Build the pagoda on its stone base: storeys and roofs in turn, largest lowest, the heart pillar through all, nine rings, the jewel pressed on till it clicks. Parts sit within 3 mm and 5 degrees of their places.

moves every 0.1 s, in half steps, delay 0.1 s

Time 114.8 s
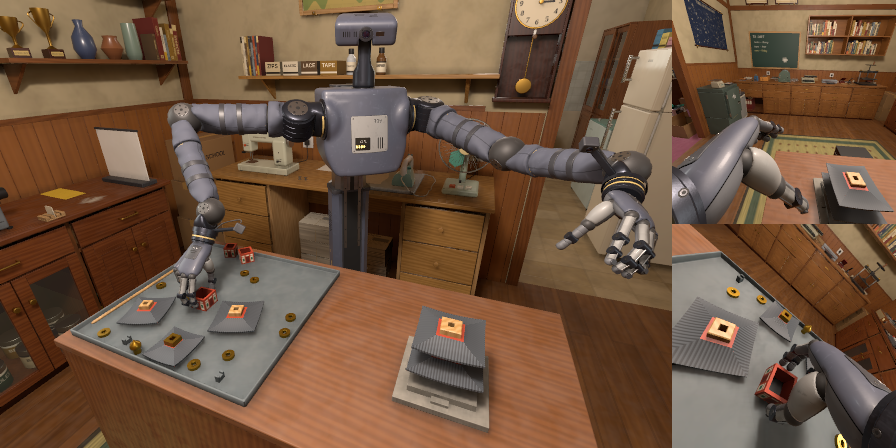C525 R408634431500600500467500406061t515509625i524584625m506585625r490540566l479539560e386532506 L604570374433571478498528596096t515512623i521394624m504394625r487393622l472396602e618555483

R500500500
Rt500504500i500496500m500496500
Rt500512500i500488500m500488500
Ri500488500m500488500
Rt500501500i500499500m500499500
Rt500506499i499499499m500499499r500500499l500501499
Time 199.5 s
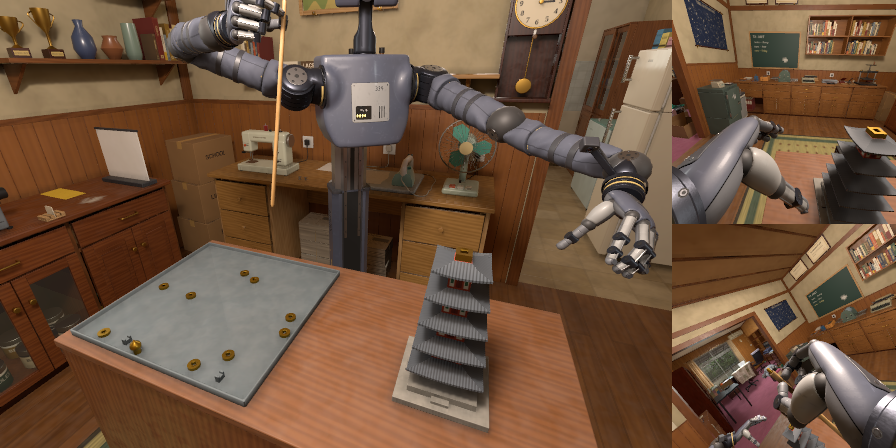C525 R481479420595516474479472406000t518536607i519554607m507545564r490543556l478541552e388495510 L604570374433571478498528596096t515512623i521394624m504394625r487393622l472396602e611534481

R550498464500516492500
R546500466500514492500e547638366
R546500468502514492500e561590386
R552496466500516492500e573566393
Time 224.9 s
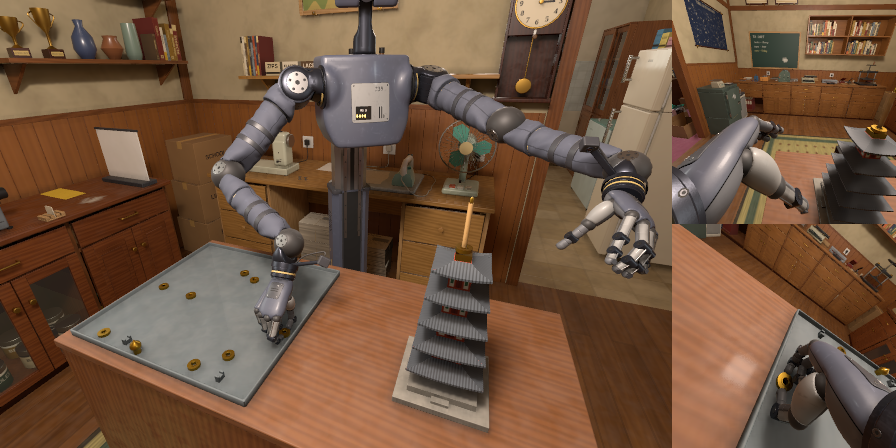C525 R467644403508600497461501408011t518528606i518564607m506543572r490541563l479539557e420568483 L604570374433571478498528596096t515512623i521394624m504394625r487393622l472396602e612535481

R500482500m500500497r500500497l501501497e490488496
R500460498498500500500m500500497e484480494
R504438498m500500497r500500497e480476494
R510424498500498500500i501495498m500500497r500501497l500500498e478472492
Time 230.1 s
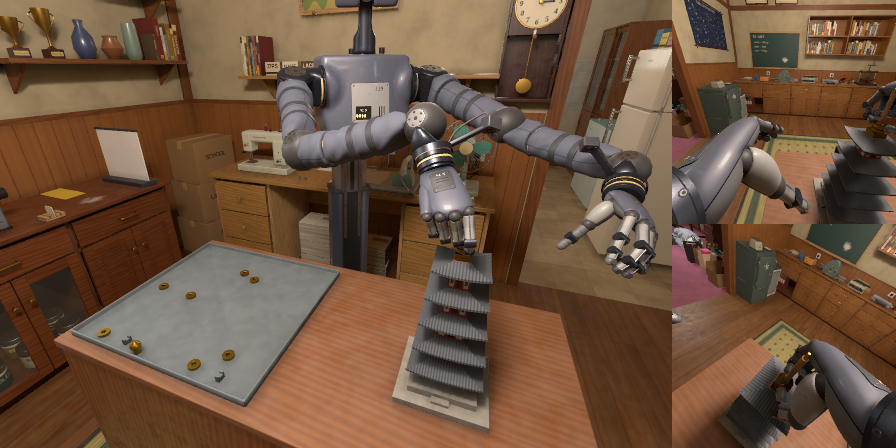C525 R552567371529596497488500401012t518528607i518565608m506545563r489542556l478541551e478542446 L604570374433571478498528596096t515512623i521394624m504394625r487393622l472396602e611535481

Rt500495501i500504500
Rt499494500i499507499m500499505r500500503l501500503
Rm500498507r500499504l501499503
Rm500498507r501498507l501499506
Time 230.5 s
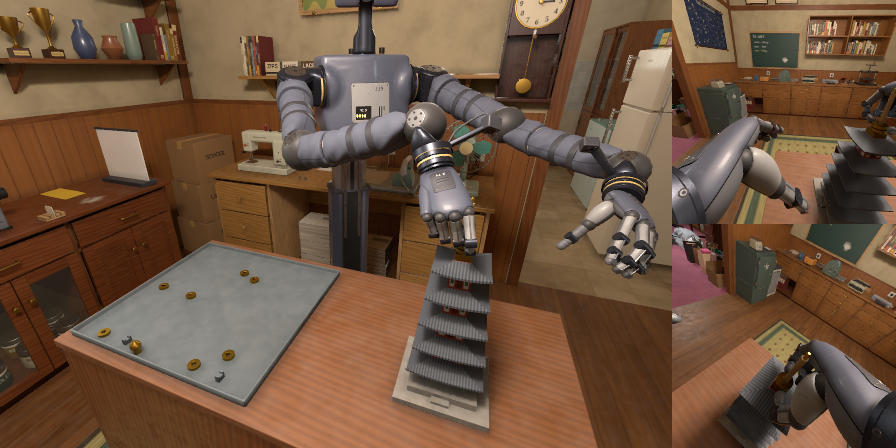C525 R552567371529596497488500401022t516521607i517572608m506543567r490542558l478540553e478542446 L604570374433571478498528596096t515512623i521394624m504394625r487393622l472396602e611535481

Rt500500499m500500506r500499504
R498498500m500501504r500501504l501500504
R490488502m500501503r500500502
R476480504r500499503
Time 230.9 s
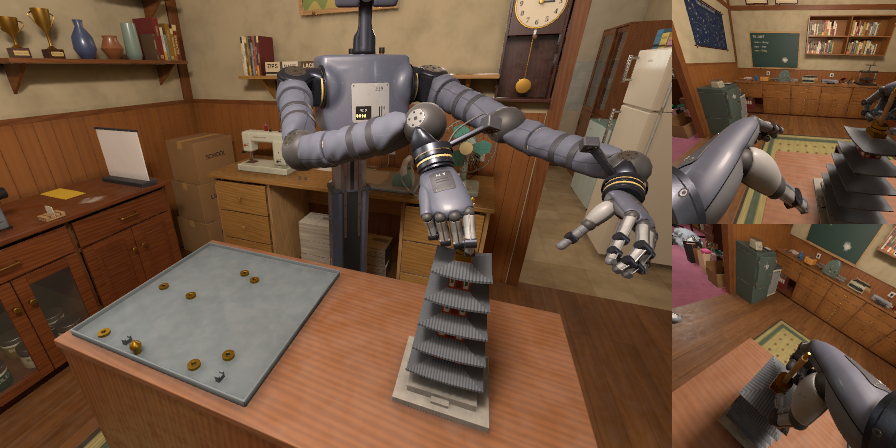C525 R552567371529596497488500401022t516521606i517574607m506543573r490541564l479539558e478542445 L604570374433571478498528596096t515512623i521394624m504394625r487393622l472396602e611535481

R452490506500502500500m500500501l500500501
R430506510502502502500
R410520513502504504500
R398528513502506504500i500499500e414524515
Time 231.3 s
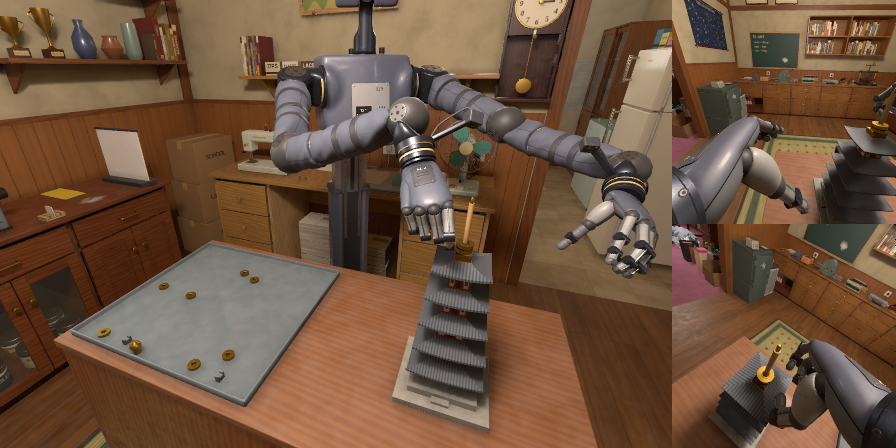C525 R539566373528596496487500401022t516521606i517574607m506543574r490540566l478539559e465546446 L604570374433571478498528596096t515512623i521394624m504394625r487393622l472396602e611535481

R392534515502506506500e408522521
R390538515502508506500e412522527
R390542515502508506500e414520533
R390544515502506506500
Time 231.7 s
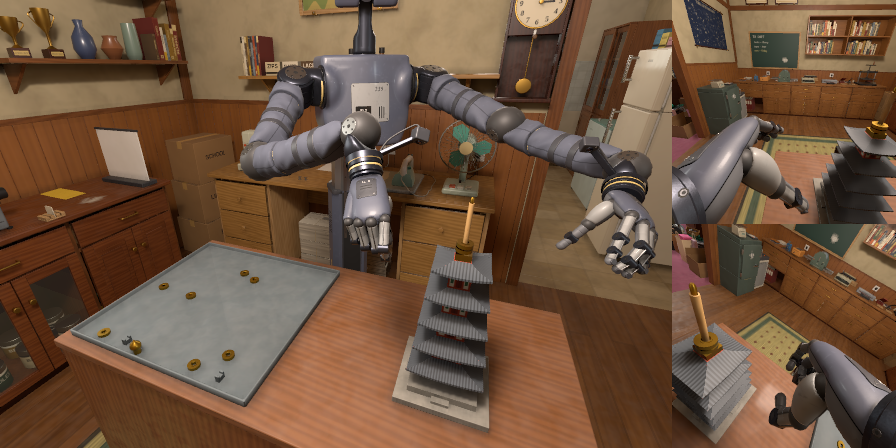C525 R515574376524597496481500402022t516521606i517573607m506543574r490540566l478539559e445551452 L604570374433571478498528596096t515512623i521394624m504394625r487393622l472396602e611535481

R392548515502506506500
R394552515502508506500
R396554515502508506500
R396556515502508506500
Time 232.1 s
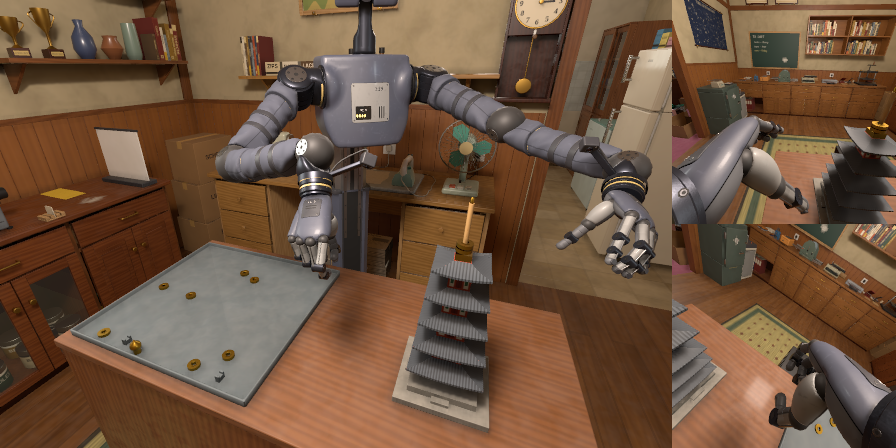C525 R491585379519598496476500403022t516521606i517573607m506543574r490540566l478539559e428554462 L604570374433571478498528596096t515512623i521394624m504394625r487393622l472396602e611535481

R398558513502508506500e438494544
R400562513502506506500
R402566513502506506500
R404570513502508506500
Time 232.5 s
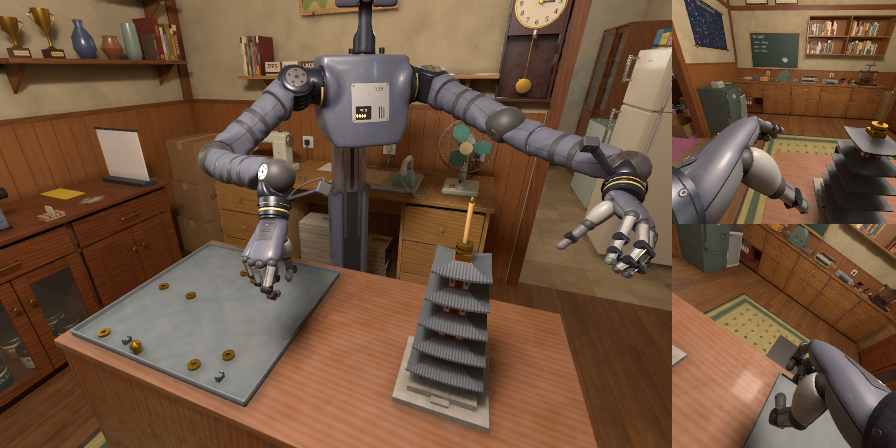C525 R468598382514599496471501404022t516521606i517573607m506543574r490540566l478539559e415553472 L604570374433571478498528596096t515512623i521394624m504394625r487393622l472396602e611535481

R410576511502508506500
R416582511502508506500
R426586511502508506500
R436586510500506506500
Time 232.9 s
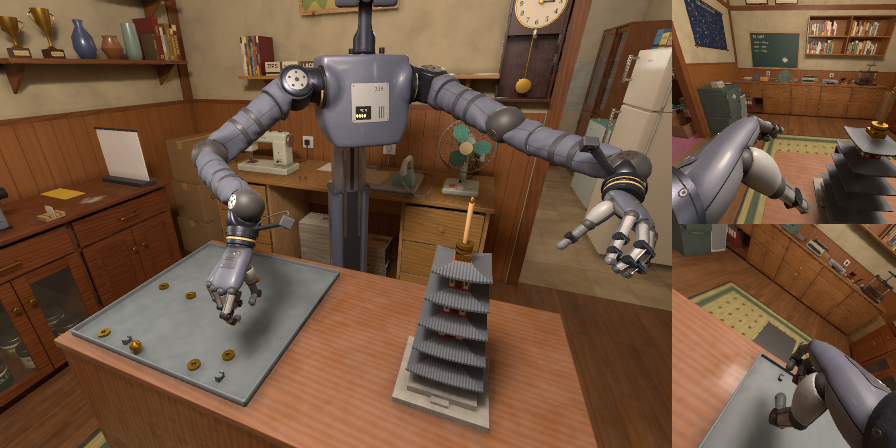C525 R446618385509600497464501407022t516521606i517573607m506543574r490540566l478539559e411554479 L604570374433571478498528596096t515512623i521394624m504394625r487393622l472396602e611535481

R456582506500506504500
R472572504500506504500e516520500
R486556504
R494540502
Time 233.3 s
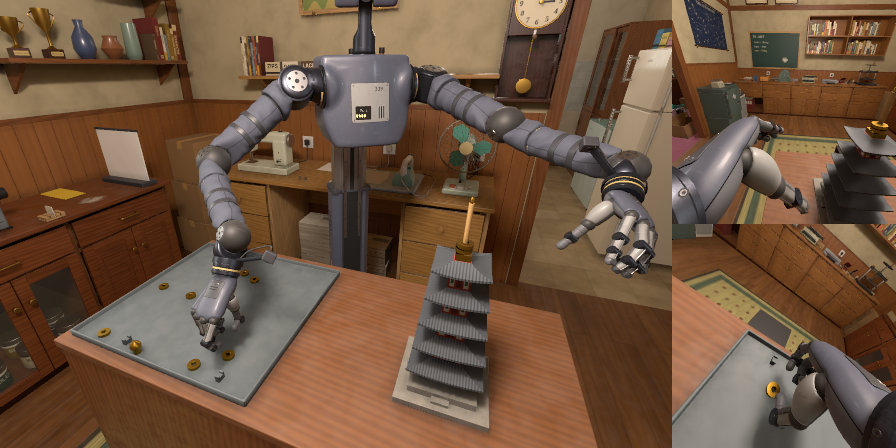C525 R438633386507600497461500408022t516521606i517573607m506543574r490540566l478539559e414559480 L604570374433571478498528596096t515512623i521394624m504394625r487393622l472396602e611535481

R498522502
hold
R500498500
hold
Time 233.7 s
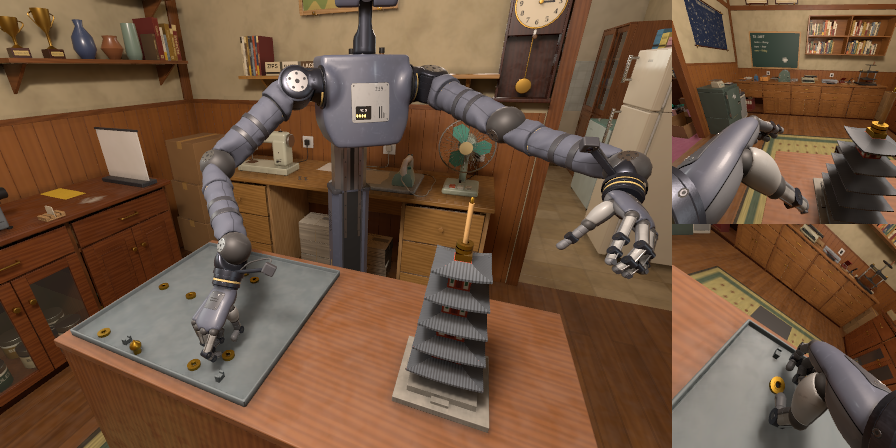C525 R438637386506600497461500408022t516521606i517573607m506543574r490540566l478539559e415560480 L604570374433571478498528596096t515512623i521394624m504394625r487393622l472396602e611535481

R500500500
R500510500
R500518500
R500522500
R500524500
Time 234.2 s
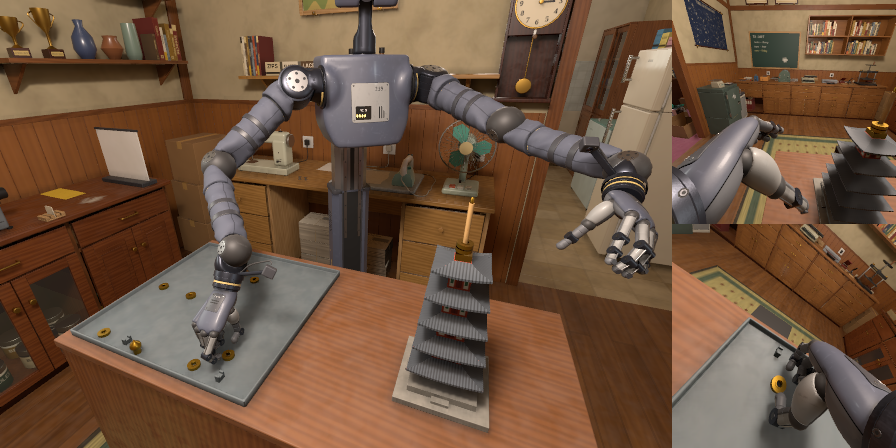C525 R438640386506600497461500408022t516521606i517573607m506543574r490540566l478539559e416562480 L604570374433571478498528596096t515512623i521394624m504394625r487393622l472396602e611535481

R500520500
R500514500
R502506500
hold
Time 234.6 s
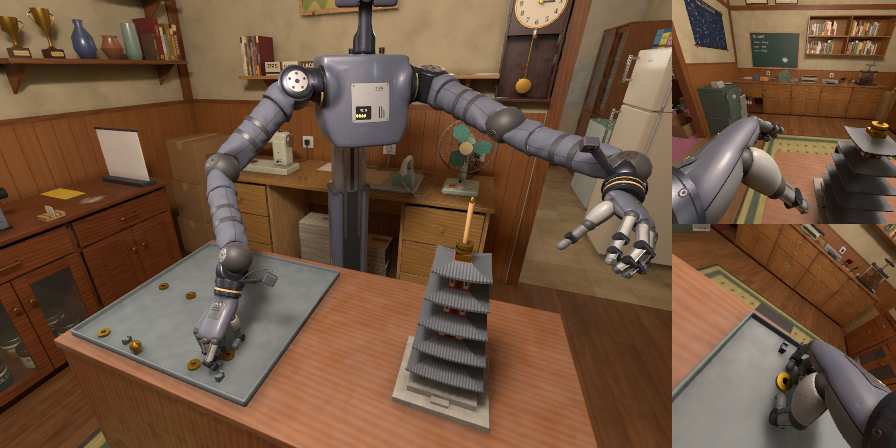C525 R438644386507600497461500408022t516521606i517572607m506543574r490540566l478539559e418563479 L604570374433571478498528596096t515512623i521394624m504394625r487393622l472396602e611535481

Ri500501501
hold
Rt501504501i500496501
Rt501505500
Ri501495500
R500504502502500500500i501495500
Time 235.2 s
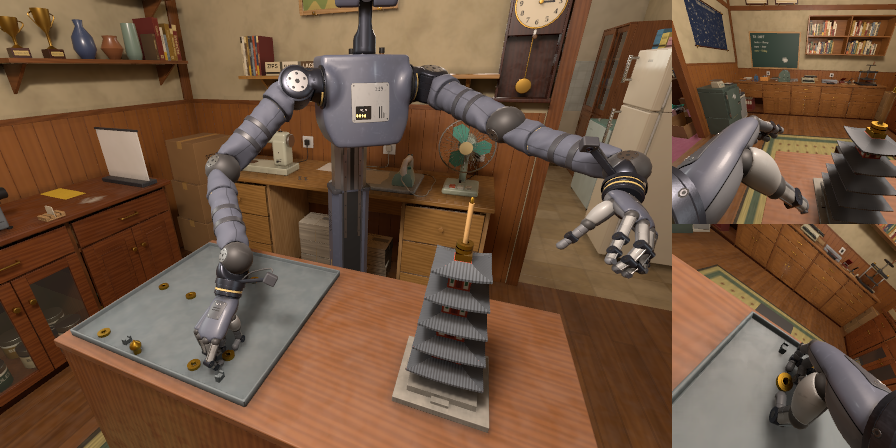C525 R438643386506600497461500408016t517525606i517569608m506543574r490540566l478539559e418563479 L604570374433571478498528596096t515512623i521394624m504394625r487393622l472396602e611535481

Ri500495500
Rt500502500i500495500
Rt500498500i499500500
Rt500501499i500498499m500500499r500500499l500500499
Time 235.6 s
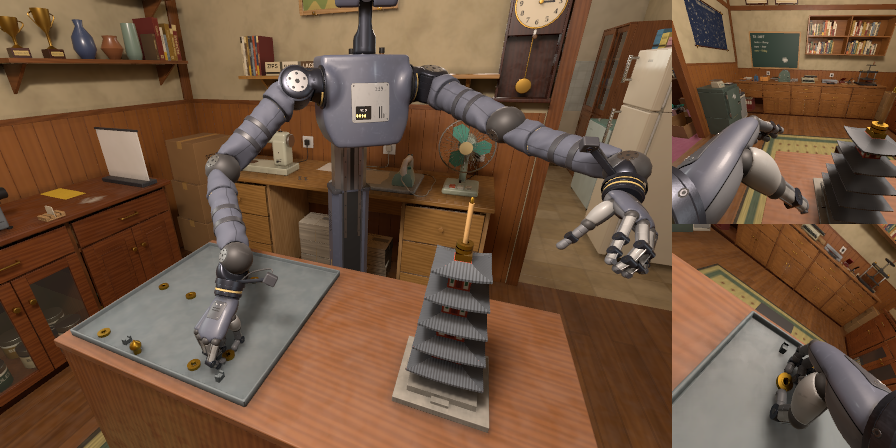C525 R438644386507600497461500408013t517526606i517565608m506543574r490540566l478539559e418563479 L604570374433571478498528596096t515512623i521394624m504394625r487393622l472396602e611535481

R500498502t500503499i501497499m500500497r500500497l501500497
R500482500
R500460498t500504499i500496499m500500497r500500497
R506436498498498500500t500503499i500495499m500500497r500500497l501500498
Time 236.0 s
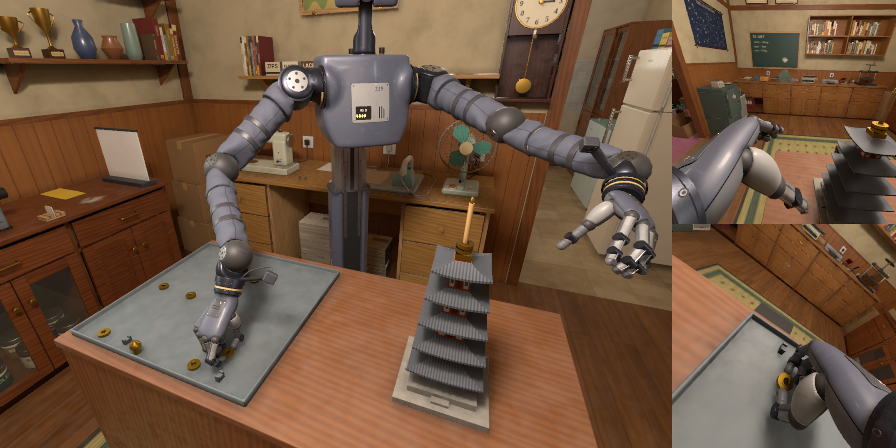C525 R438638386506600497461500408012t517527606i518565607m506543570r490540563l479540556e416561480 L604570374433571478498528596096t515512623i521394624m504394625r487393622l472396602e611535481

R512420498t500501500i500497499m500500497l500500498
R524404496500496500500m500500497r500501498
R538394494502494498500m500501498l500501499e478460488
R552392492502494500500i501496499e488464480
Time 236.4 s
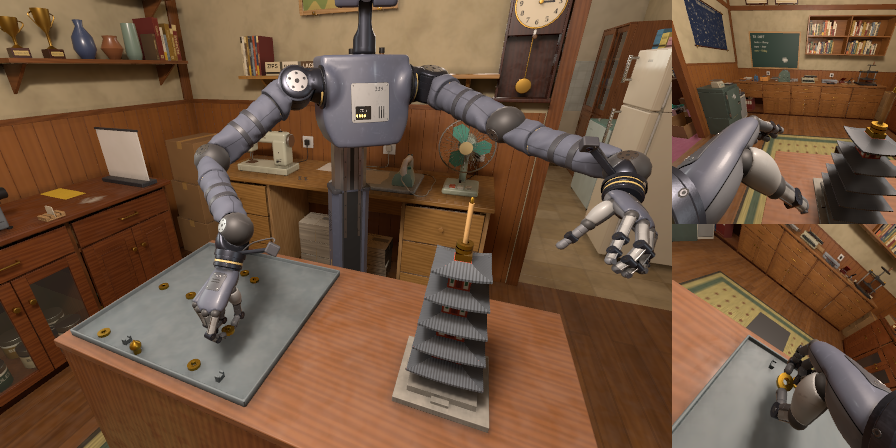C525 R443619385507600497464500407012t517527607i517565608m506544567r490541560l479540555e410554479 L604570374433571478498528596096t515512623i521394624m504394625r487393622l472396602e611535481

R564394492500492500500t500502499r500501499
R574398491500492500500m500500499r500501498l500500499
R578404489500494500500t500503498i500495498m500500498
R584410489500494500500i500496498r500501498l500501498
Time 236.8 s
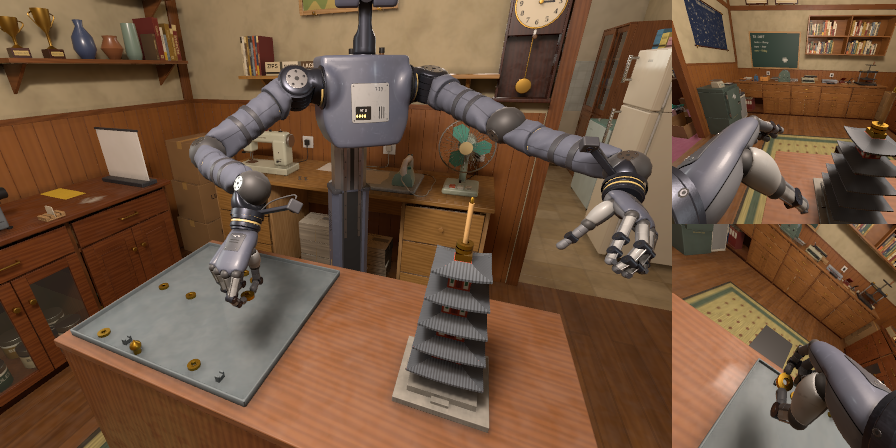C525 R459596383507600497469499405012t517528607i518565608m506544566r490542559l478540554e413550472 L604570374433571478498528596096t515512623i521394624m504394625r487393622l472396602e612535481

R590414487502492500500t500502499
R594418487502492500500t500500499i501497499m500500501r499500500l501500500
R596422487500494500500m500500502r500500501l501499501
R600426487500494500500r500499502l500499502e568482444
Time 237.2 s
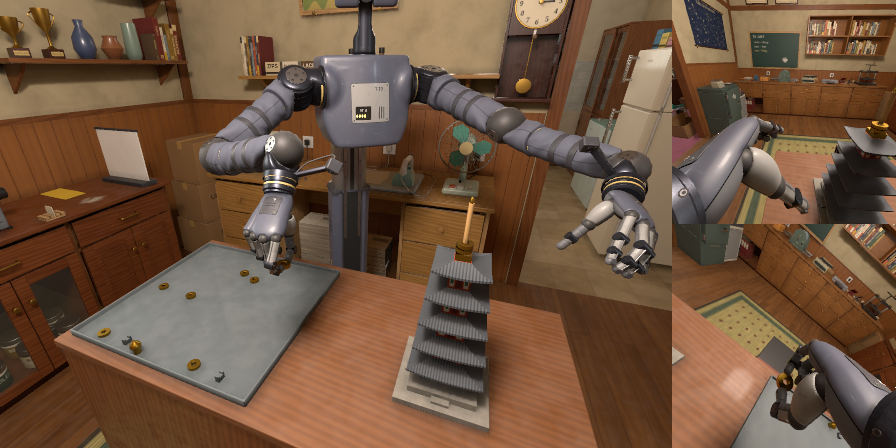C525 R480578380507600498474500404012t518527606i518565608m506544566r490542558l479541553e426549460 L604570374433571478498528596096t515512623i521394624m504394625r487393622l472396602e612535481

R602428487500492500500i500497499m500500502
R604432487500492500500
R604436487500494498500
R606438487500494498500
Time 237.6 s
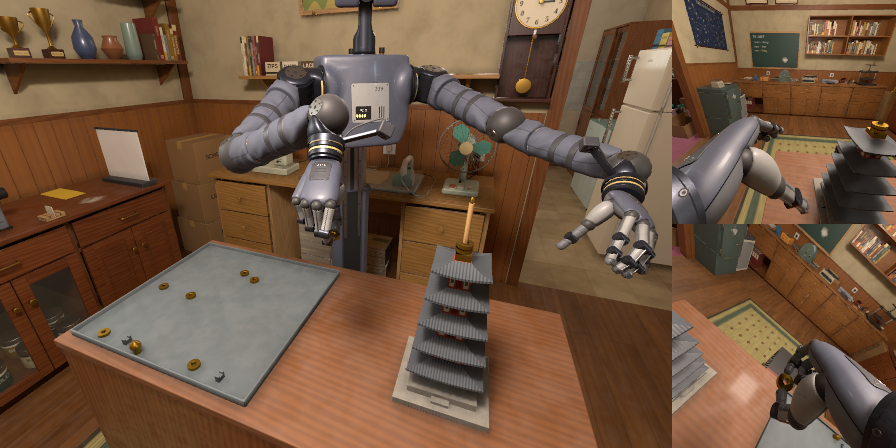C525 R503563378507600499479500402012t518527606i517565608m506544568r490541560l478540554e445544449 L604570374433571478498528596096t515512623i521394624m504394625r487393622l472396602e611535481

R608440485500492500500
R610442485498492500500
R612446487498494500500e598450477
R608452487500494500500e596444485
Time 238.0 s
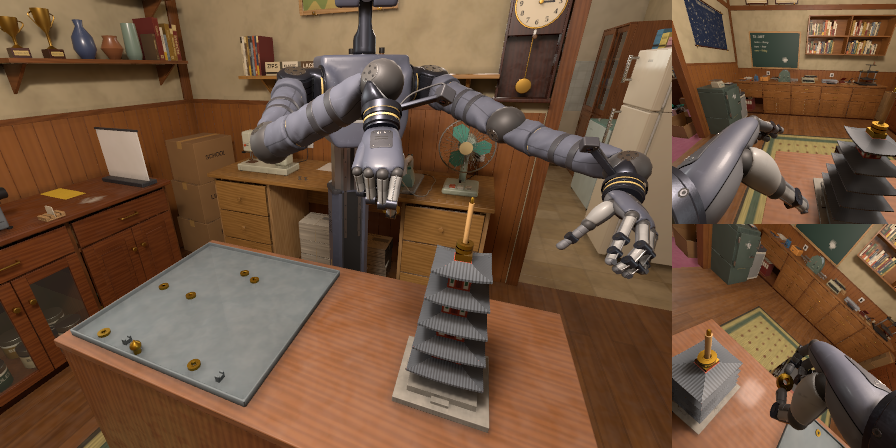C525 R531549374507600499485500401012t518527606i517565608m506544568r490541560l478540554e467534442 L604570374433571478498528596096t515512623i521394624m504394625r487393622l472396602e611535481

R602458487500494500500
R588468489498496500500
R572478492498496500500t500502499i501496498m500500499
R548494494t499503499r500501499l501500499
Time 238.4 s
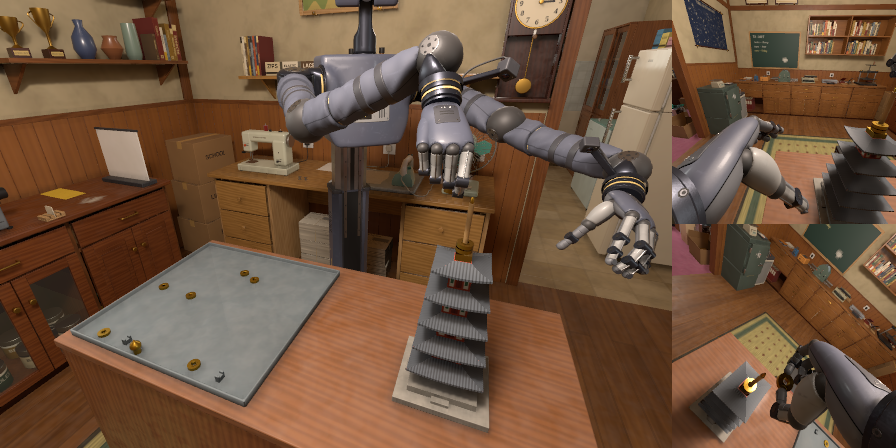C525 R549542372507600499489500401012t518527606i518564608m506544567r490541560l478540554e486523442 L604570374433571478498528596096t515512623i521394624m504394625r487393622l472396602e611534481

R528506496t499502499m500500498
R512506498t499501499i500497499m500500499
Rm500500501
Rr500500501l500500501
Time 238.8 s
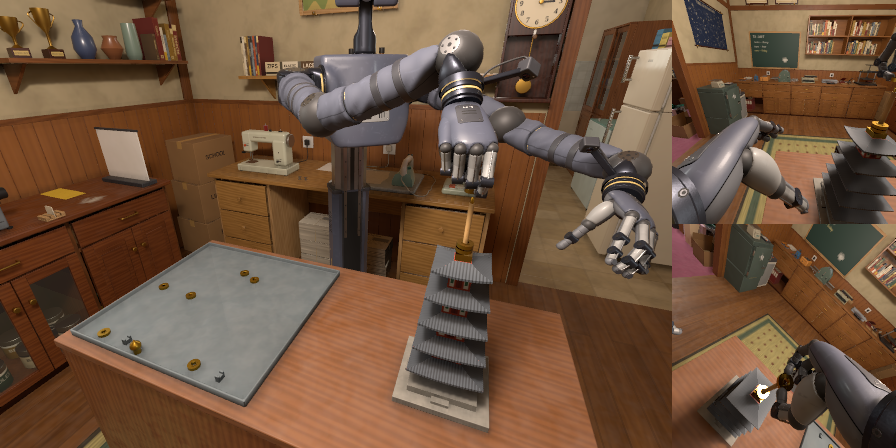C525 R552544371507600499488500401012t517527606i518565608m506544566r490542559l479540553e490522443 L604570374433571478498528596096t515512623i521394624m504394625r487393622l472396602e611534481

hold
R500502500
R500506500
R500514498500500498500
R500522498498500490500
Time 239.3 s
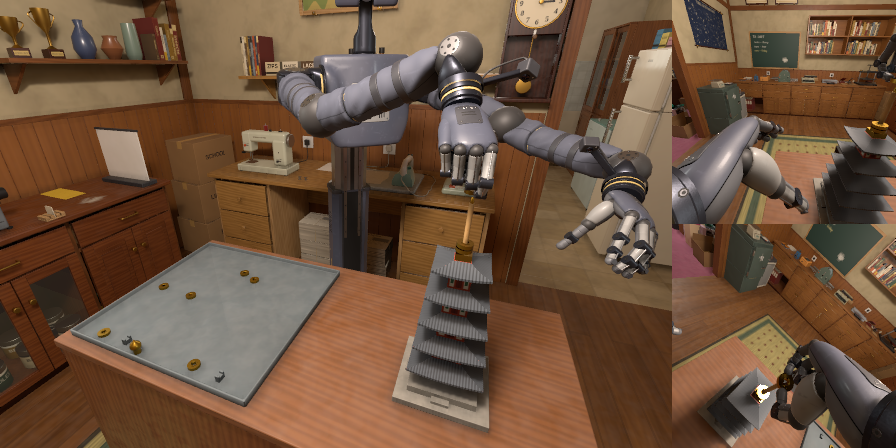C525 R552545371507600499488500401012t517527606i518565608m506544568r490542560l479540554e490523443 L604570374433571478498528596096t515512623i521394624m504394625r487393622l472396602e611534481

R498530500498500484500
R496540500498500484500
R498546500498500486500
R500548500498500486500
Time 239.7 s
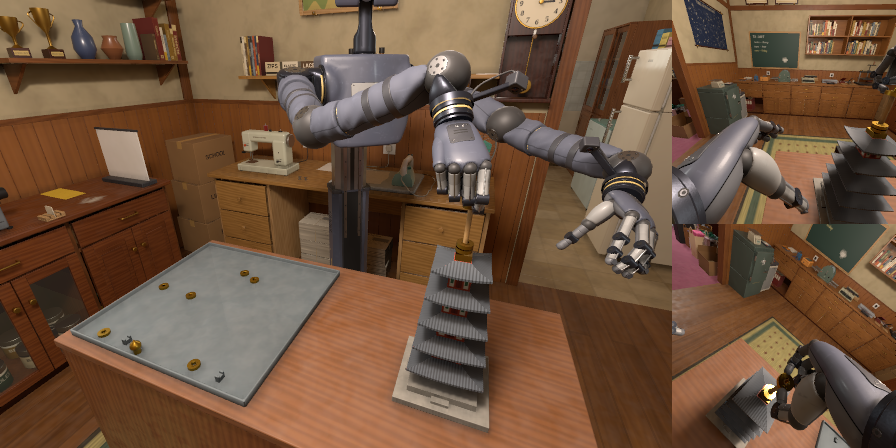C525 R552552371518598498488500401012t517527606i518565608m506544568r490542560l479540554e484532443 L604570374433571478498528596096t515512623i521394624m504394625r487393622l472396602e611534481

R500546500500500488500
R500540500
R500532500500500498500e490512502
R500522502
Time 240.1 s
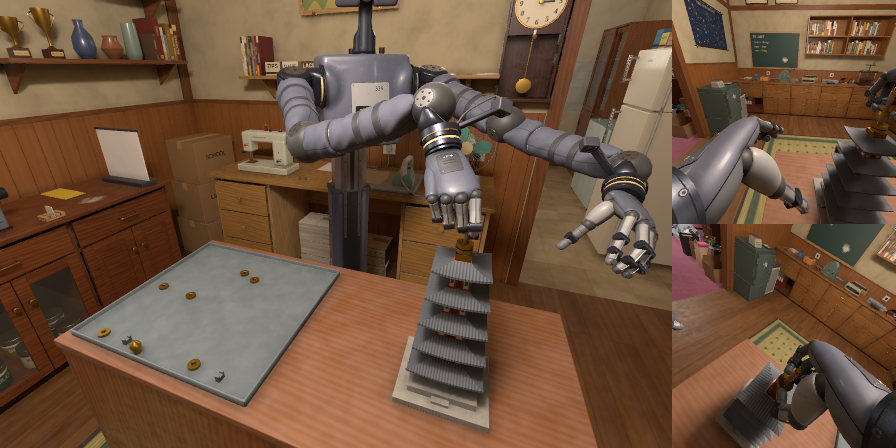C525 R552562371524597498488501401012t517527606i518565608m506544568r490542560l479540554e481538445 L604570374433571478498528596096t515512623i521394624m504394625r487393622l472396602e611535481

R500514500
hold
hold
R498500502
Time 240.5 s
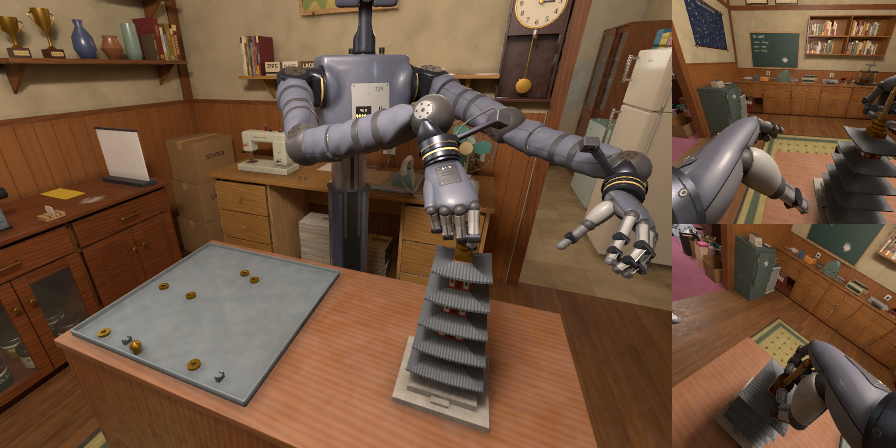C525 R552565371524597497488500401012t517527606i518565608m506544568r490542560l479540554e481539445 L604570374433571478498528596096t515512623i521394624m504394625r487393622l472396602e611535481

hold
hold
R500500500
hold
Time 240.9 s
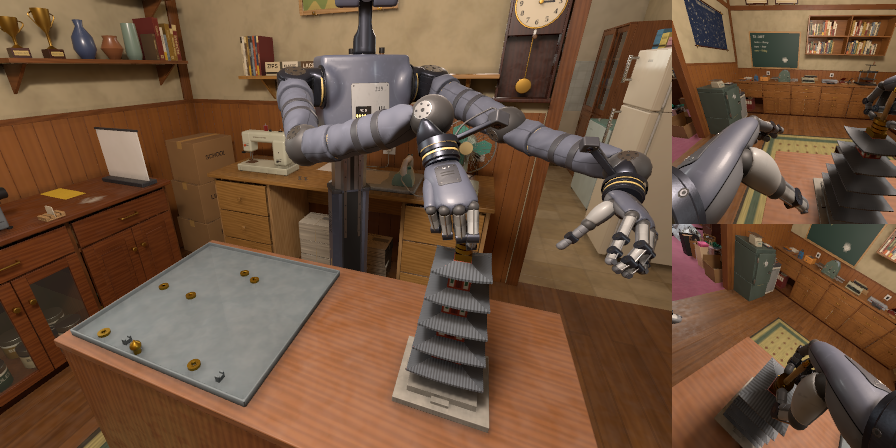C525 R552565371524597498488500401012t517527606i518565608m506544568r490542560l479540554e481539445 L604570374433571478498528596096t515512623i521394624m504394625r487393622l472396602e611535481

R500498502
hold
R498502502
R500504502
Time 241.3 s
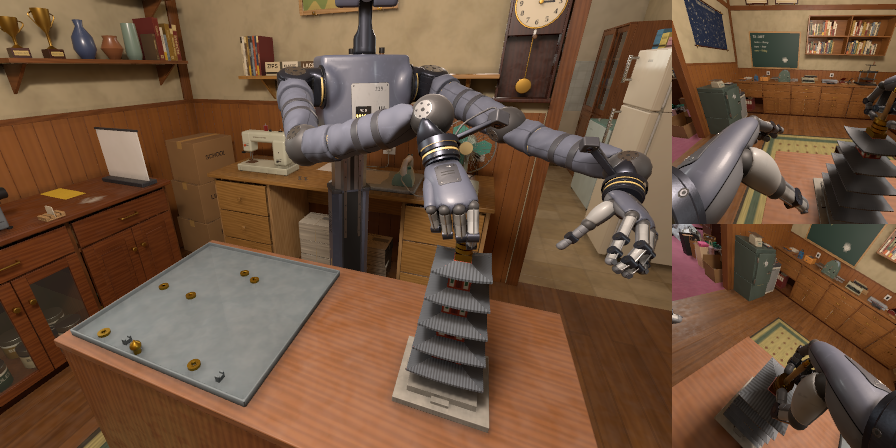C525 R552565371524597498488500401012t517527606i518565608m506544568r490542560l479540554e481539445 L604570374433571478498528596096t515512623i521394624m504394625r487393622l472396602e611535481

R500504500
R500504500
R500500500
R500496500
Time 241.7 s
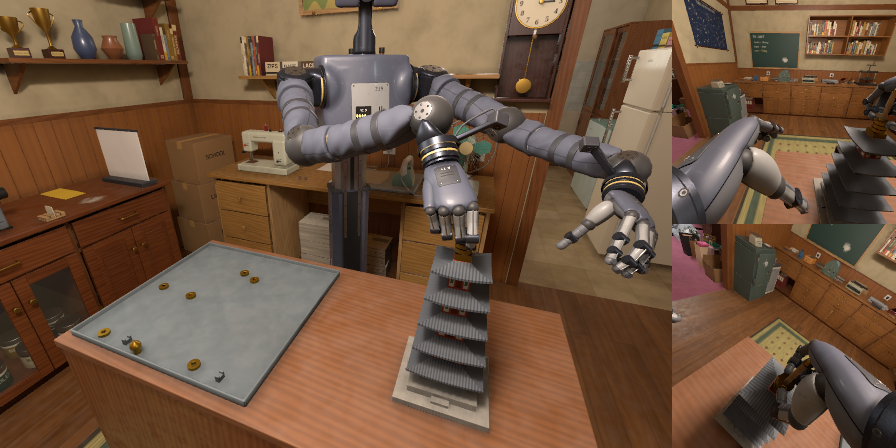C525 R552565371524597497488500401012t517527606i518564608m506544568r490542560l479540554e481539445 L604570374433571478498528596096t515512623i521394624m504394625r487393622l472396602e611535481

R500496498
hold
hold
R500500500
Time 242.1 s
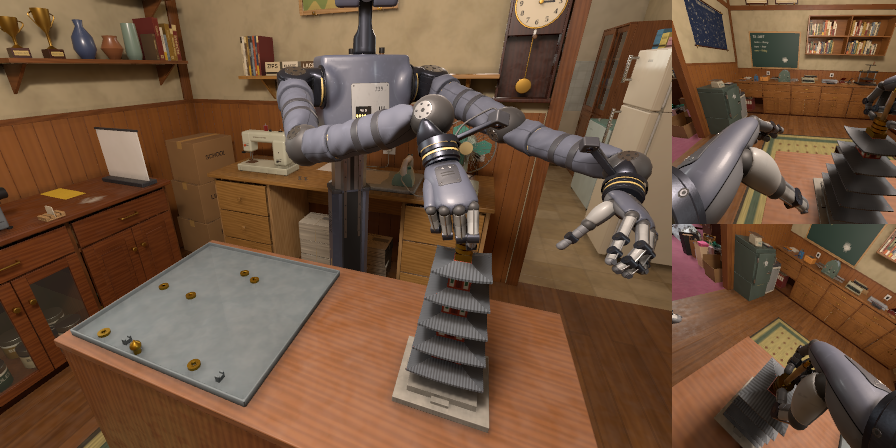C525 R552565371524597498488501401012t517527606i518564608m506544568r490542560l479540554e481539445 L604570374433571478498528596096t515512623i521394624m504394625r487393622l472396602e611535481

hold
hold
Rt500501500
Ri500499500
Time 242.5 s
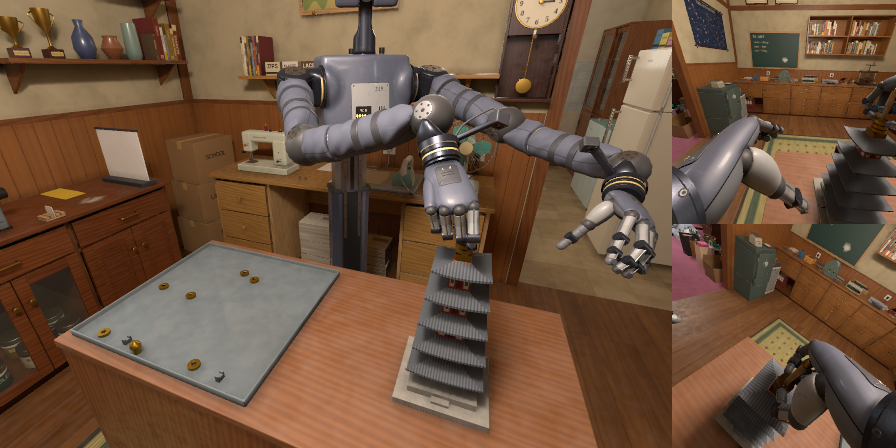C525 R552565371524597498488500401012t517527606i518564608m506544568r490542560l479540554e481539445 L604570374433571478498528596096t515512623i521394624m504394625r487393622l472396602e611535481

Rt500499500i500501500
Rt500498500i500502500
Rt500496501i500503500
Rt499495501i499504500
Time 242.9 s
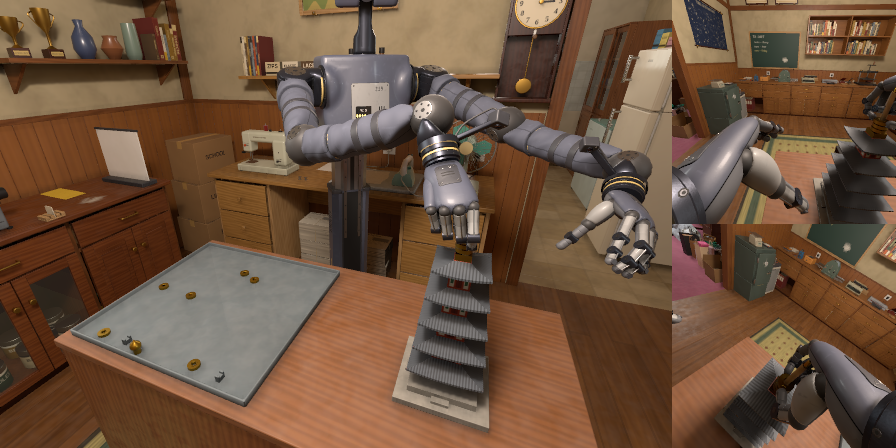C525 R552565371524597498488500401014t517526606i517566608m506544568r490542560l479540554e481539445 L604570374433571478498528596096t515512623i521394624m504394625r487393622l472396602e611535481

Rt499496500i499506500m500500502r500500502l500500502
Rm500499504r500498503
Rt500499499m500499505r500499504l500500503
Rm500500504r500499503
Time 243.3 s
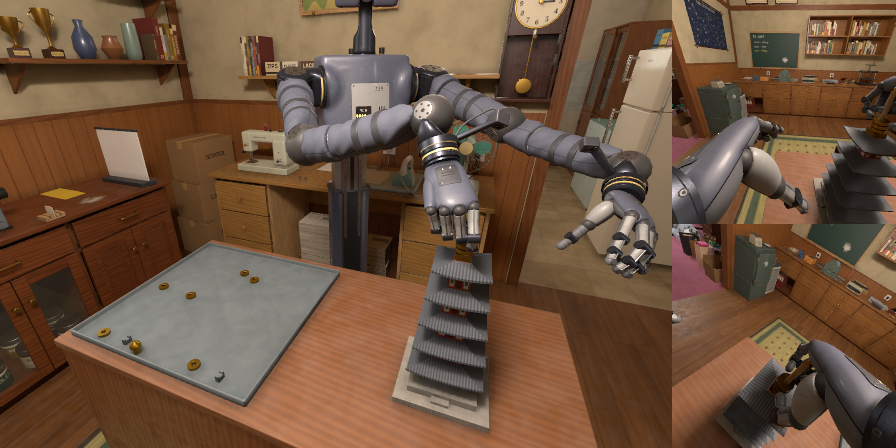C525 R552565371524597498488500401021t516521607i517572608m506544570r490541562l478540556e481539445 L604570374433571478498528596096t515512623i521394624m504394625r487393622l472396602e611535481

Rl500500502
R496490504r500500502
R490474508m500500501
R472472522500502500500l500499501
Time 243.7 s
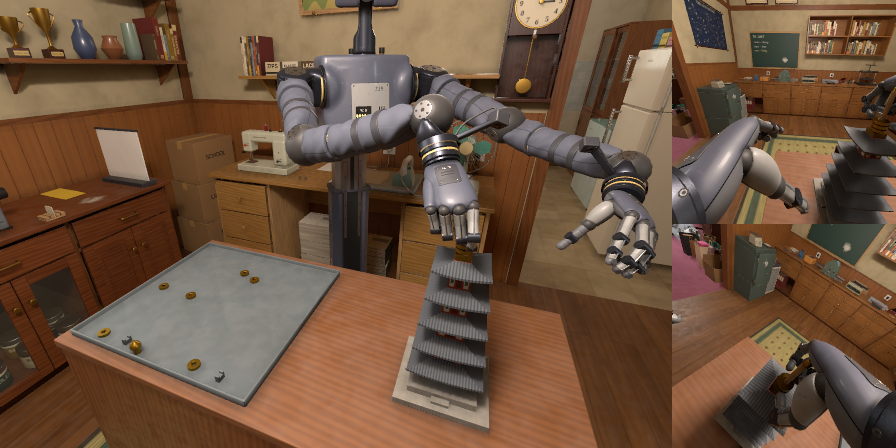C525 R552563372524597498488500401022t516521606i516573608m506544573r490540565l478540558e480539444 L604570374433571478498528596096t515512623i521394624m504394625r487393622l472396602e611535481

R450482538l501499501
R430498554500506502500
R416508563502508504500
R408520569502508504500
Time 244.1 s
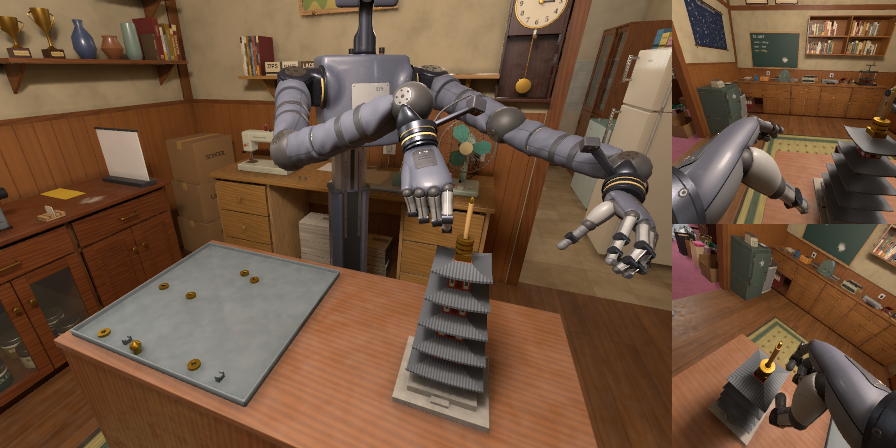C525 R537561382523597496484500401022t516521606i516573608m506544574r490541566l479539559e465546446 L604570374433571478498528596096t515512623i521394624m504394625r487393622l472396602e611535481

R406528571502510504500e404536529
R405532573504510504500
R405536573504510504500
R407540573504510504500
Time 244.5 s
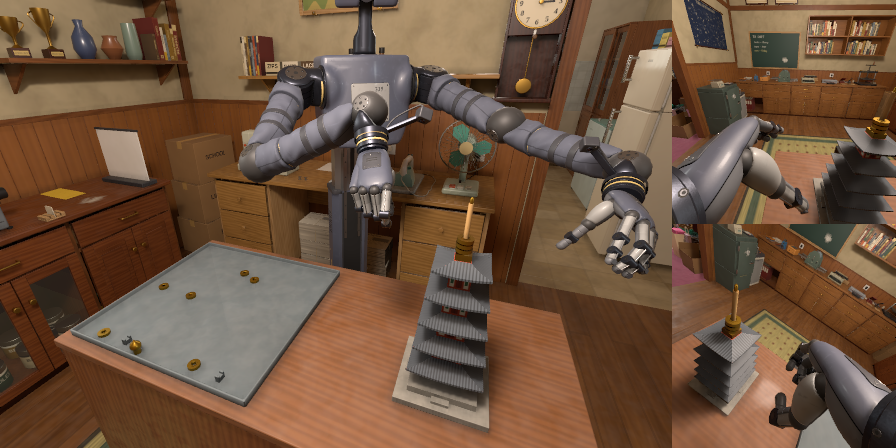C525 R518566396520598496477500403022t516521606i516573608m506544574r490541566l479539559e444553454 L604570374433571478498528596096t515512623i521394624m504394625r487393622l472396602e612535481

R408542571504510504500
R408544571502510504500e406508561
R410546569502510504500e404498567
R410550569504510504500e408490571
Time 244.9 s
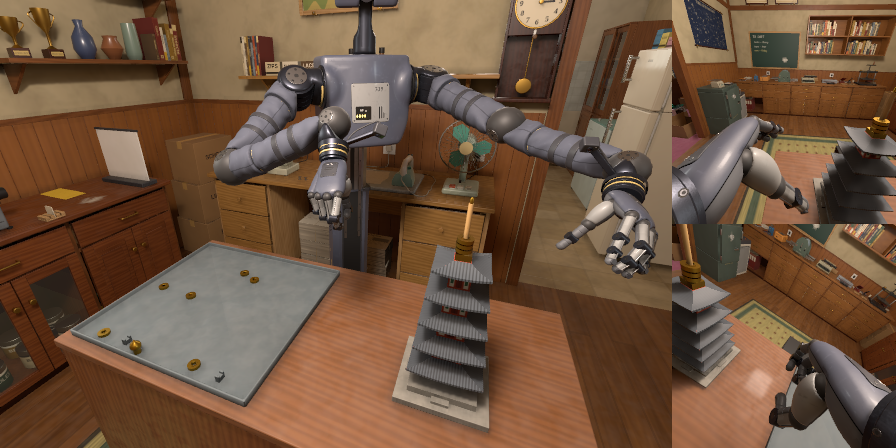C525 R498576412517598495470500405022t516521606i516573608m506544574r490541566l479539559e423556468 L604570374433571478498527596096t515512623i521394624m504394625r487393622l472396602e611535481

R412552569504510504500
R412554567502508504500
R414554565502508504500
R416556565502510504500
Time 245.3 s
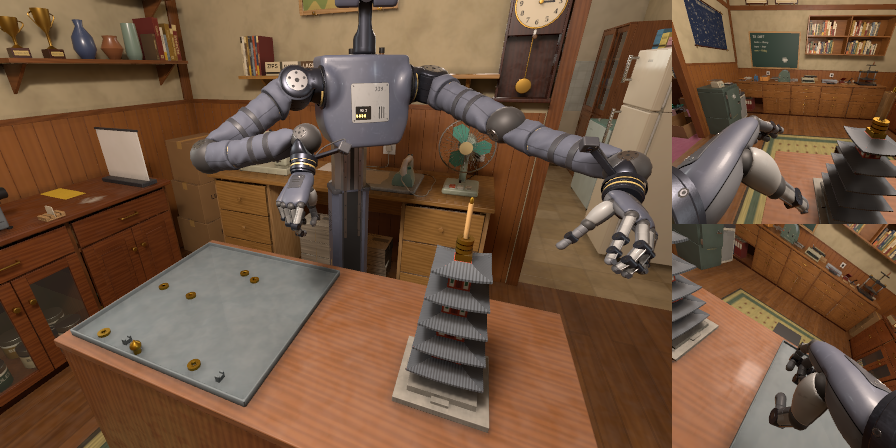C525 R477588427514599495463501407022t516521606i516573608m506544574r490541566l479539559e403548485 L604570374433571478498528596096t515512623i521394624m504394625r487393622l472396602e612535481

R416560565502510504500
R418564563502510504500
R420568561502510504500
R424572559502510504500
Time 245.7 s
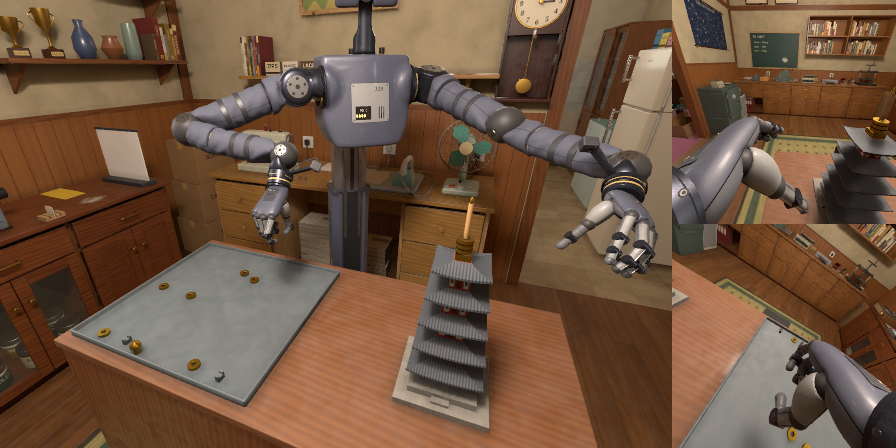C525 R458601441511599495456500410022t516521606i516573608m506544574r490541566l479539559e391530496 L604570374433571478498528596096t515512623i521394624m504394625r487393622l472396602e612535481

R426578555502510504500
R432584552502510504500
R440586548502510504500
R454582536502508504500
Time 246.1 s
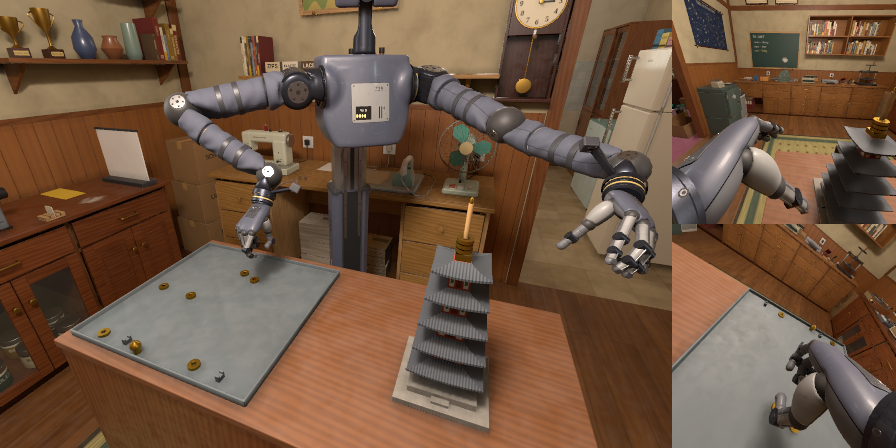C525 R442619453508600496450500414022t516521606i516573608m506544574r490541566l479539559e389526499 L604570374433571478498528596096t515512623i521394624m504394625r487393622l472396602e612535481

R468576524502506504500
R484562514502504502500e508544512
R492546508e510536506
R498528502e506522504
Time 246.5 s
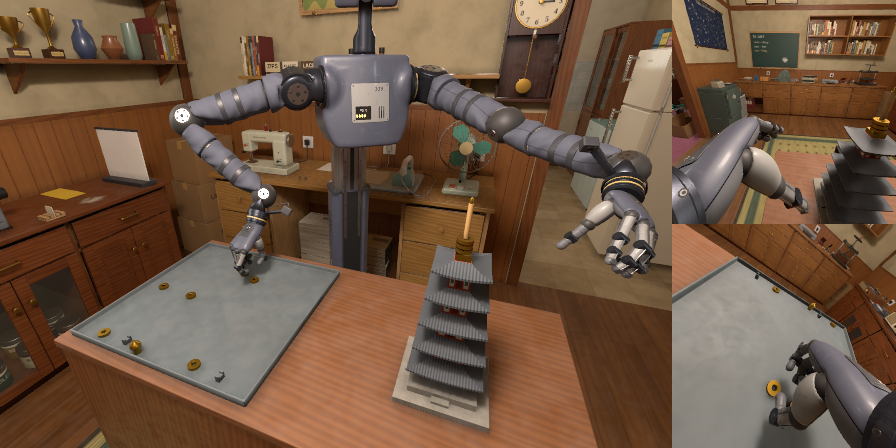C525 R436636458506600497446500416022t516521606i516573608m506544574r490541566l479539559e390535502 L604570374433571478498528596096t515512623i521394624m504394625r487393622l472396602e611535481

hold
hold
hold
R500508500
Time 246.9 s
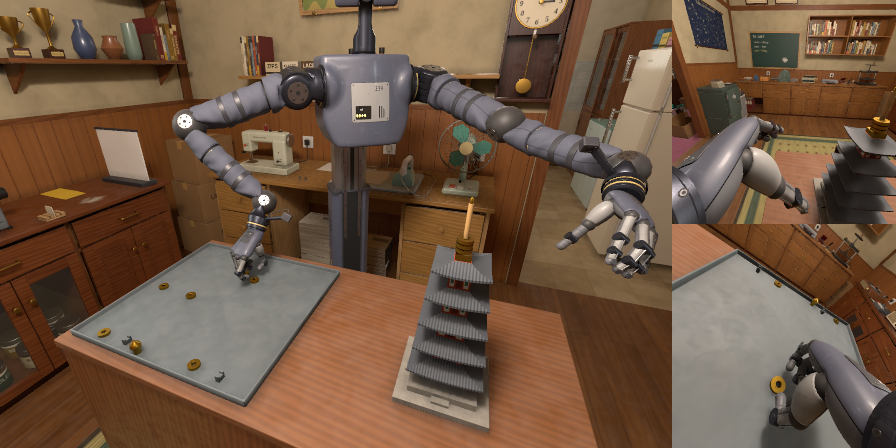C525 R436637458506600497446501416022t516521606i516573608m506544574r490541566l479539559e391536503 L604570374433571478498528596096t515512623i521394624m504394625r487393622l472396602e611534481

R500518500
R500524500
R498522500498502500500
R500518502
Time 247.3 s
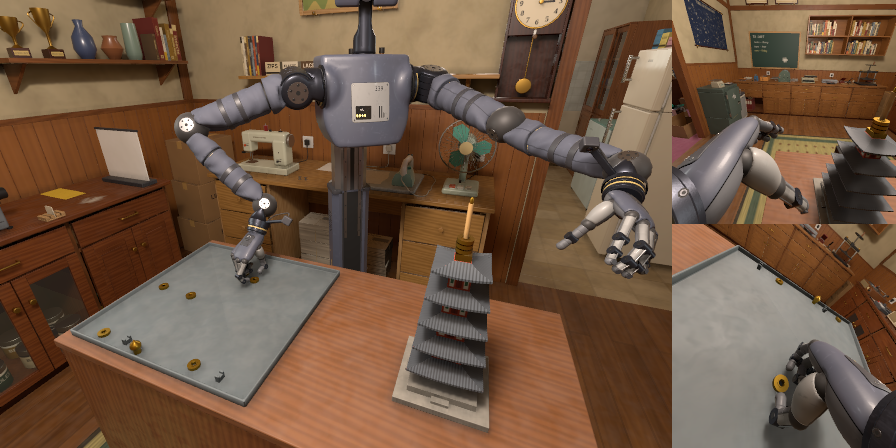C525 R436642458506600496446500416022t516521606i516573608m506544574r490541566l479539559e392540504 L604570374433571478498528596096t515512623i521394624m504394625r487393622l472396602e611534481

R500514502
hold
hold
Ri500501500
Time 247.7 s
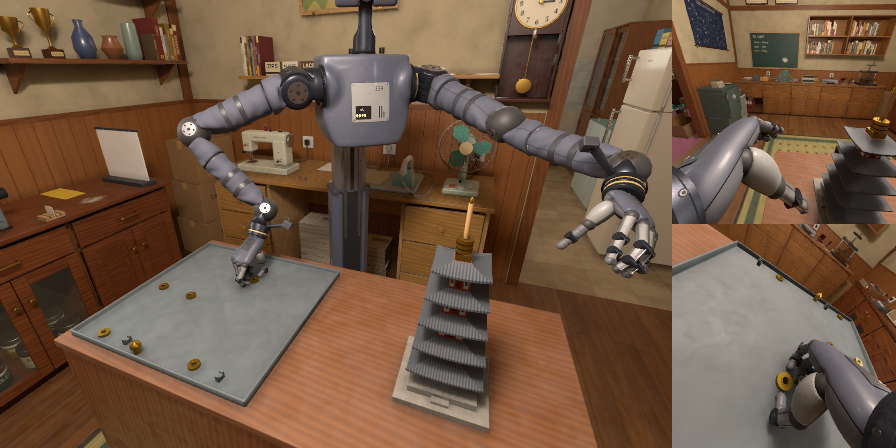C525 R436644458506600496445500416022t516521606i517573607m506544574r490541566l479539559e392541504 L604570374433571478498528596096t515512623i521394624m504394625r487393622l472396602e611534481

hold
Rt501504500i501496500
hold
Rt501504501
Ri500496501
Rt500502501i500496501
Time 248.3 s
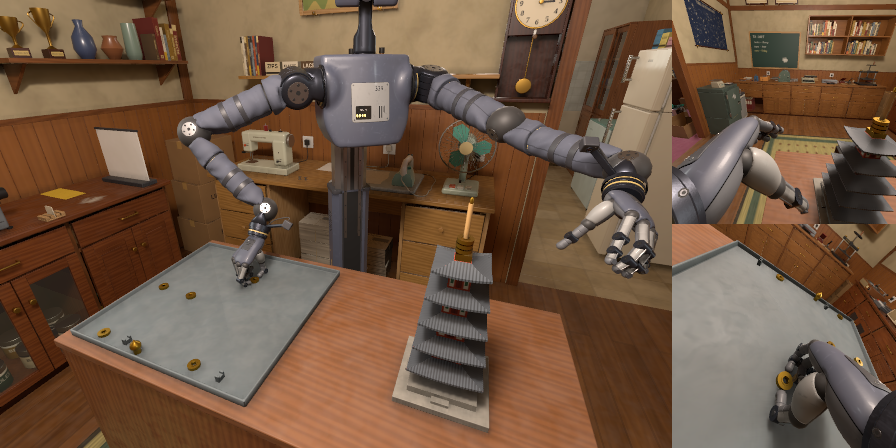C525 R436643458506600496445500416016t517525607i517567608m506544574r490541566l479539559e392541504 L604570374433571478498528596096t515512623i521394624m504394625r487393622l472396602e611534481

Rt500503500i500495500
Rt500503500i500495500
Rt501504500i501495500
Rt500501499i500498499
